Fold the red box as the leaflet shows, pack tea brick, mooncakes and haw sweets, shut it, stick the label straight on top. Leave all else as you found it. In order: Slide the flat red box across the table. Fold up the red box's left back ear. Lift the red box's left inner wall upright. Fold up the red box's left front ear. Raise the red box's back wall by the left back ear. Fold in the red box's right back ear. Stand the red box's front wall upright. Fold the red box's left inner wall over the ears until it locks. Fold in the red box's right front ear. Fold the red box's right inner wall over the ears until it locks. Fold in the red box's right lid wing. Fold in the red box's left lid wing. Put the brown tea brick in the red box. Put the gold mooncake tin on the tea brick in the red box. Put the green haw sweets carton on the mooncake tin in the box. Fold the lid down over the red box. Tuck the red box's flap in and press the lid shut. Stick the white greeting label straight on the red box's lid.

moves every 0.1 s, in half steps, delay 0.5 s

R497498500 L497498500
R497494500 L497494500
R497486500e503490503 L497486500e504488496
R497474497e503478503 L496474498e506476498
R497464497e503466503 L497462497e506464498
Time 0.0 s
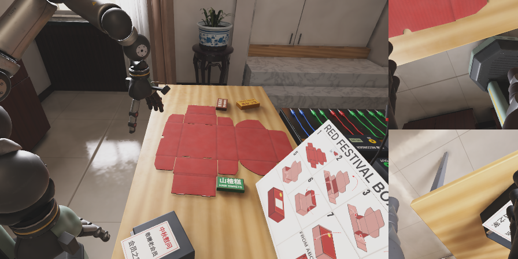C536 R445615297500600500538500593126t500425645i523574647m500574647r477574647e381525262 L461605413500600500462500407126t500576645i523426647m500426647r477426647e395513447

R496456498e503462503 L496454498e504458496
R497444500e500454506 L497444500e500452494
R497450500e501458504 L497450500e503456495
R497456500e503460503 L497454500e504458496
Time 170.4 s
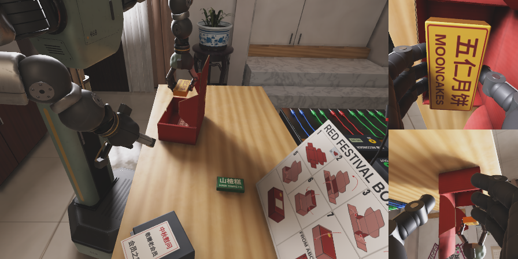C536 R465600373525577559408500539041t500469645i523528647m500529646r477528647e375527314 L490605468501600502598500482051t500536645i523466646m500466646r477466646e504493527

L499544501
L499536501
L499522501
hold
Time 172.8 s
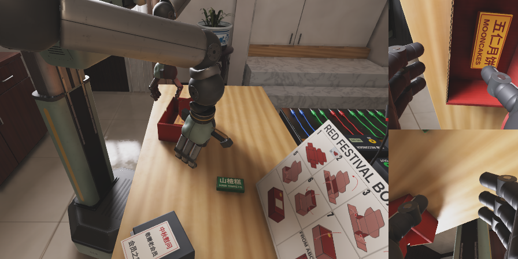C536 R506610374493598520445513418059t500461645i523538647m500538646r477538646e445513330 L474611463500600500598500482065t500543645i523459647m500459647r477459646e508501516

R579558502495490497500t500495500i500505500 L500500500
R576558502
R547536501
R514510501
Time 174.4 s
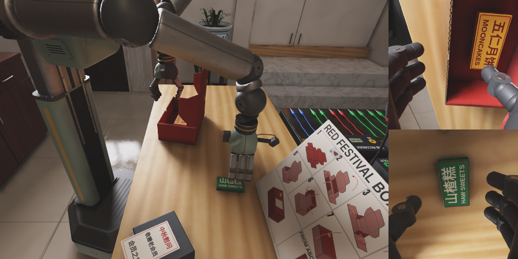C536 R537626375500600499490499401075t500453645i523545647m500545646r477545647e472519360 L475611463500600500598500482066t500543645i523459647m500459647r477459646e508501516

R487548498t500506500i500497500m500497500r500497500
R494538500t500502500m500497500
R499532501t500502500i500499500m500498500
R499518501t500505500i500497500m500496500r500496500
Rt500501500i500499500m500499500r500499500
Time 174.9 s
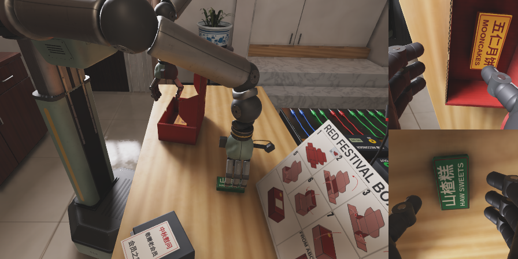C536 R534633375500600499490499401074t500453645i523545647m500545646r477545647e471523359 L475611463500600500598500482066t500543645i523459647m500459647r477459646e508501516

Rt500504500i500497500m500497500r500498500
Rt500501500i500498500r500498500
Rt500505500i500495500m500495500r500495500
Rt500505500i500495500m500495500r500495500
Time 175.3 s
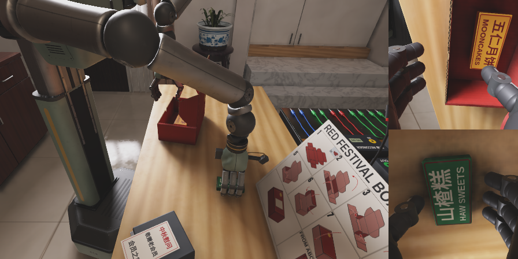C536 R533643374500600499490499401068t500457645i523543647m500542646r477543647e472529360 L475611463500600500598500482066t500543645i523459647m500459647r477459646e508501516

Rt500505500i500495500m500495500r500495500
Rt500505500i500495500m500495500r500495500
Rt500505500i500495500m500495500r500495500
Rt500505500i500495500m500495500r500495500
Rt500505500i500495500m500495500r500495500
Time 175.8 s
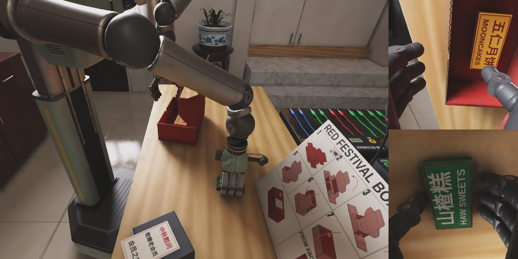C536 R533644374500600499490499401061t500460645i523540647m500539646r477539647e472529360 L475611463500600500598500482066t500543645i523459647m500459647r477459646e508501516

Rt500500499i500495500m500501500r500495500
Rt500501500i500499500m500499500r500499500
Rt500505499i500499500m500498500r500499500
Rt500510498i500498499m500496499r500497499
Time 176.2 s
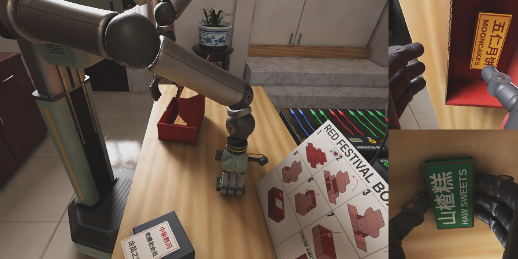C536 R533643374500600499490499401050t500465645i523534647m500533646r477534647e472529360 L475611463500600500598500482066t500543645i523459647m500459647r477459646e508501516

Rt500512497i500496499m500495499r500496499
Ri500495499r500495499
Rm500494499
Rt500510498
Rr500494499
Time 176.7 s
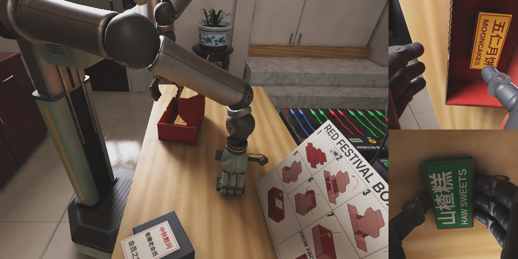C536 R533643374500600499490499401048t500466645i523531647m500531647r477531647e472529360 L475611463500600500598500482066t500543645i523459647m500459647r477459646e508501516

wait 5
R497466500
R496436501
R491414505
R480406507
R478398509
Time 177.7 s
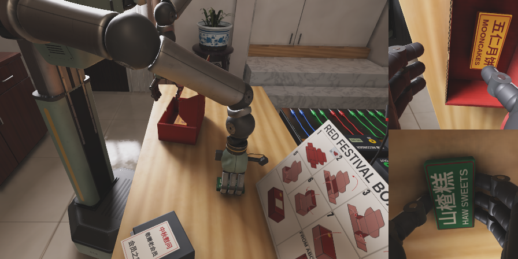C536 R533644374500600499490499401045t500468644i523531647m500531647r477531647e472529360 L475611463500600500598500482066t500543645i523459647m500459647r477459646e508501516

R475402508501502501500
R467436505501516501500
R462476499500528500500
R458496495500534500500
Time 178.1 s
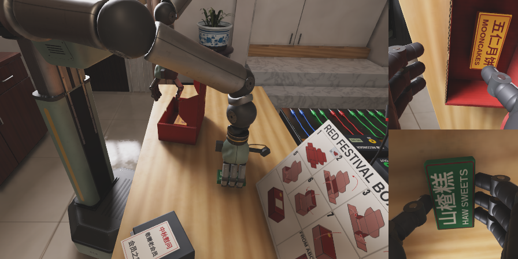C536 R532632375500600499490499401045t500468644i523531647m500531647r477531647e470522356 L475611463500600500598500482066t500543645i523459647m500459647r477459646e508501516

R458498495500536500500
R456498496501536501500
R455496497501536501500
R456498496500536500500
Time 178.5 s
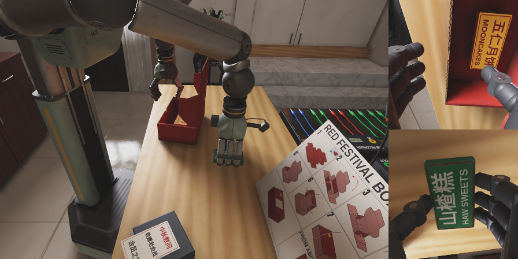C536 R527614376500600500485500401045t500468644i523531647m500531647r477531647e464510350 L475611463500600500598500482066t500543645i523459647m500459647r477459646e508501516

R456498496500536500500
R458498495500536500500
R458498495499536501500
R456498496500536503500
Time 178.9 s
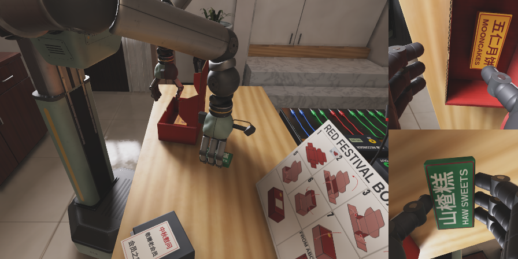C536 R518613375500600500459500409045t500468644i523531647m500531647r477531647e459510342 L475611463500600500598500482066t500543645i523459647m500459647r477459646e508501516

R458496497501534501500e477500480
R456498496500536500500
R456498496500536500500
R458496497500534500500
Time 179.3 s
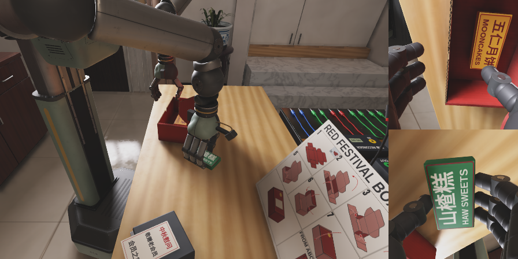C536 R509613374501600500436500423045t500468644i523531647m500531647r477531647e452512336 L475611463500600500598500482066t500543645i523459647m500459647r477459646e508501516

R458496497500534500500
R456498496500536500500
R456498496500536500500
R458498497501536501500
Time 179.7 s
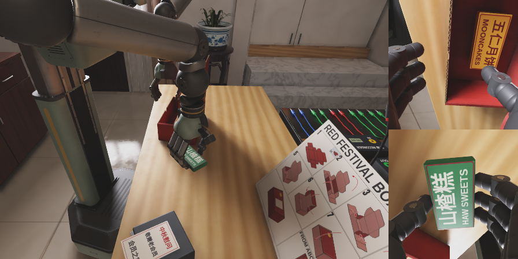C536 R500613373500600500417500444045t500468644i523531647m500531647r477531647e447512331 L475611463500600500598500482066t500543645i523459647m500459647r477459646e508501516

R458498497500536503500
R456498496499536501500
R456496496500536500500e471500485
R458496497500534500500
